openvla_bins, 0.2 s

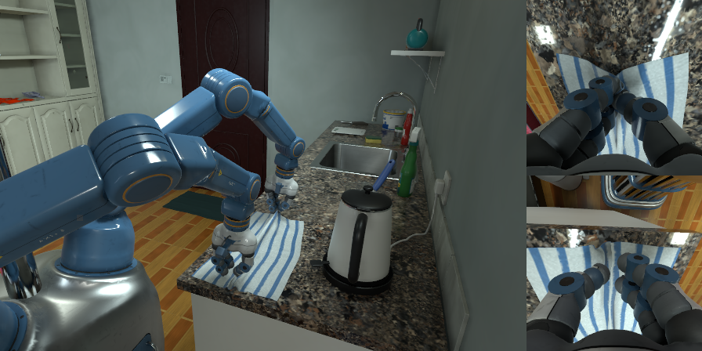R -76 220 804, -12 91 39, -92 -25 30, 6, tips 0 -16 117, 16 13 119, -15 12 119. L 47 103 1099, -16 90 41, 91 29 -28, 0, tips 0 8 116, 17 -6 119, -17 -6 119. Camera 551, 2 -93 -36

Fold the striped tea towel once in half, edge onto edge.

130 131 132 124 132 117 60 128 127 128 128 129 127 128 132 130 128 128 128 128 128 128 0 128 128 128 128 128 128 128 128 128
